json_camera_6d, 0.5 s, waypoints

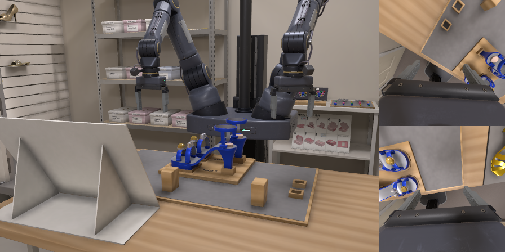R -143 -69 1313, 2 98 21, -87 -8 48, 110. L 330 -40 1101, 2 98 21, -99 4 -10, 110. Base. Camera 1199, -2 -98 -22
{"right": {"position": [-0.143, -0.069, 1.313], "rotation": [-0.490, 0.197, -0.849, -0.871, -0.085, 0.483], "gripper": 0.110}, "left": {"position": [0.330, -0.040, 1.101], "rotation": [0.105, 0.211, -0.972, -0.994, 0.038, -0.099], "gripper": 0.110}, "base": [0.000, 0.000, 0.000]}

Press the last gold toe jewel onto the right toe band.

{"right": {"position": [-0.161, -0.076, 1.318], "rotation": [-0.408, 0.202, -0.891, -0.913, -0.071, 0.402], "gripper": 0.110}, "left": {"position": [0.330, -0.039, 1.101], "rotation": [0.114, 0.214, -0.970, -0.993, 0.045, -0.107], "gripper": 0.110}, "base": [0.000, -0.001, 0.000]}
